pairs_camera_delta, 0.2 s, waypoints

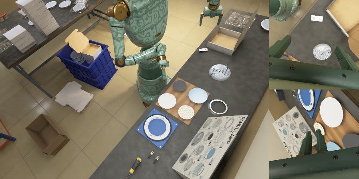R 211 -82 1113, 15 99 2, 9 -3 100, 12. L 548 -485 1151, 17 54 82, 97 4 -23, 110. Base. Camera 1087, -17 -54 -83

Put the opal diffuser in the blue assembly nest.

R: position x=+4 y=+11 z=+17 | L: position x=+4 y=+10 z=+17 rotation rx=+0.5 ry=-0.1 rz=+0.0
